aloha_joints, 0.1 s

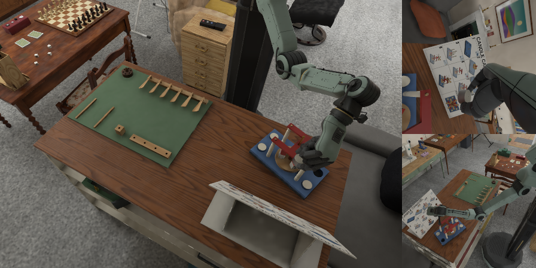R joints -41 53 70 -41 -96 2, 716 352 1124, 11 -52 -85, 97 22 -1, 18, tips 20 31 149, 20 83 150, 8 54 78, -13 50 70. Torso joints 675. Base. Camera 1226 194 1851, -53 -20 -82, -38 92 2
[-0.714, 0.922, 1.228, -0.720, -1.670, 0.035, 0.16, 0.020, 0.031, 0.149, 0.020, 0.083, 0.150, 0.008, 0.054, 0.078, -0.013, 0.050, 0.070, 0.675, 0.000, 0.000, 0.000]

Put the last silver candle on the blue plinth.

[-0.803, 0.978, 1.051, -0.743, -1.622, 0.171, 0.03, 0.020, 0.038, 0.148, 0.021, 0.077, 0.148, 0.008, 0.054, 0.077, -0.013, 0.050, 0.070, 0.675, 0.000, 0.000, 0.000]
